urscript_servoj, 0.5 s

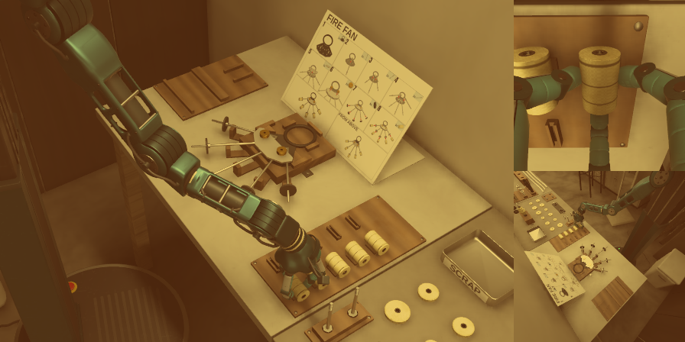R joints 46 33 51 27 -52 136, 476 -352 32, 0 0 -100, -98 21 0, 35, tips 0 -25 152, 22 13 152, -22 13 151. Torso joints 739. Base. Camera 130 -1201 1324, 20 67 -71, 96 -27 1
servoj([0.8000, 0.5696, 0.8967, 0.4666, -0.9138, 2.3700])
rq_move(195)
set_thumb([0.000, -0.025, 0.152])
set_index([0.022, 0.013, 0.152])
set_middle([-0.022, 0.013, 0.151])
set_torso([0.739])
set_base([0.000, 0.000, 0.0000])

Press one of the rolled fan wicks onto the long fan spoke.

servoj([0.8001, 0.5220, 1.0371, 0.4625, -1.0157, 2.3726])
rq_move(220)
set_thumb([0.000, -0.016, 0.149])
set_index([0.010, 0.006, 0.147])
set_middle([-0.013, 0.008, 0.148])
set_base([0.000, 0.000, -0.0007])
